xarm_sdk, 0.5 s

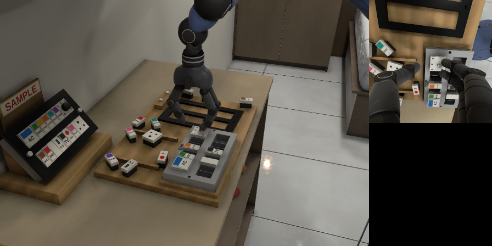R 738 -54 110, -1 1 -100, -99 17 1, 47, tips 0 -36 177, 15 34 178, -15 34 178. Base. Camera 587 876 697, 16 -83 -54, -98 -18 -1
arm.set_servo_cartesian([738.4, -53.5, 110.2, 179.4, 0.2, -99.5])
arm.set_gripper_position(265)
arm.move_thumb(0.0, -35.6, 176.6)
arm.move_index(15.2, 34.5, 177.9)
arm.move_middle(-15.2, 34.2, 178.0)
base.move(0.0, 0.0, 0.0)

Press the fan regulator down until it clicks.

arm.set_servo_cartesian([750.9, -54.9, 99.5, 179.6, 0.0, -99.5])
arm.move_thumb(0.0, -35.4, 176.5)
arm.move_index(15.2, 34.9, 177.8)
arm.move_middle(-15.2, 34.7, 178.0)
